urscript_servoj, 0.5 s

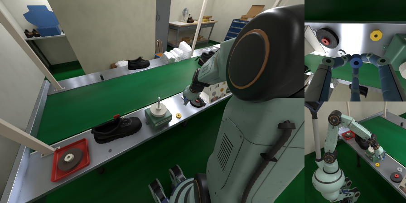R joints 38 2 120 16 27 -108, 364 -283 140, 31 -22 -92, 52 85 -3, 25, tips 0 -18 146, 19 11 146, -18 11 146. Torso joints 165. Base. Camera 51 169 618, 62 -35 -70, -50 -87 0
servoj([0.6707, 0.0388, 2.0945, 0.2849, 0.4747, -1.8899])
rq_move(211)
set_thumb([0.000, -0.018, 0.146])
set_index([0.019, 0.011, 0.146])
set_middle([-0.018, 0.011, 0.146])
set_torso([0.165])
set_base([0.000, 0.000, 0.0000])

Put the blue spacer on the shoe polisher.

servoj([0.4834, -0.2652, 2.2666, 0.3465, 0.3373, -1.7646])
rq_move(237)
set_thumb([0.000, -0.006, 0.141])
set_index([0.004, 0.002, 0.138])
set_middle([-0.003, 0.002, 0.139])
